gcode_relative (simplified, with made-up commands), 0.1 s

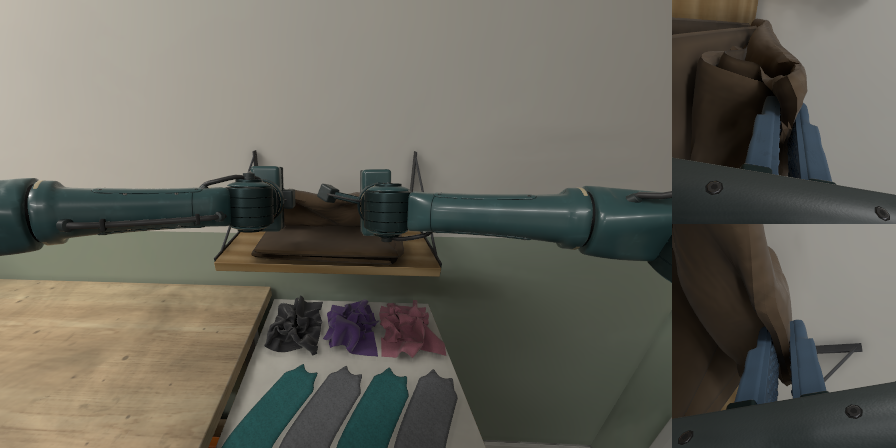R 671 -66 1050, 97 1 -23, 23 2 97, 10. L 680 121 1054, 97 1 -22, 22 -1 97, 8. Base. Head 0 23. Camera 122 0 1222, 92 0 -39, 0 -100 0

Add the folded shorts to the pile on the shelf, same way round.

T1 G91 G1 X-5.8 Y0.0 Z-3.1 A0.0 B0.0 C0.0 S5.8
T2 G91 G1 X-5.8 Y0.0 Z-3.0 A0.0 B0.5 C0.0 S6.2
